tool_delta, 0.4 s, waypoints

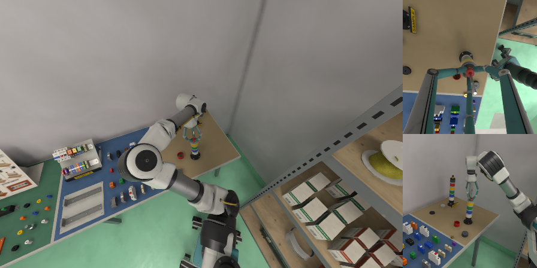R -47 718 497, 10 99 -5, 7 -6 -100, 16, tips 0 -15 199, 13 7 199, -13 7 199. Base. Head -74 53. Camera 947, 0 80 60, 100 0 0

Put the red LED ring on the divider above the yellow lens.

R499502481500500500506t500497500i503502500m497501500 B500500500
